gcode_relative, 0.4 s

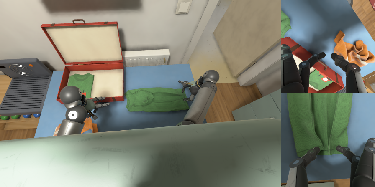R 462 -339 32, 2 31 -95, 100 -2 2, 44, tips 0 -32 145, 23 101 131, 0 30 146, -23 103 129. L 344 248 142, 0 0 -100, -63 78 0, 14, tips 0 17 145, 23 -100 131, 0 -15 147, -23 -102 129. Base. Head -5 64. Camera 115 -5 820, 44 -4 -90, -8 -100 0

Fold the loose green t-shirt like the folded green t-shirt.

T1 G91 G1 X-0.8 Y0.5 Z-11.4 A0.0 B0.0 C0.0 S43.4
T1 M100 (thumb) 0.0 -0.9 -0.2
T1 M100 (index) 0.0 -0.6 0.7
T1 M100 (middle) 0.0 1.5 0.8
T1 M100 (ring) 0.0 -0.4 -0.6
T2 G91 G1 X0.0 Y0.0 Z0.0 A0.0 B0.2 C0.1 S14.1
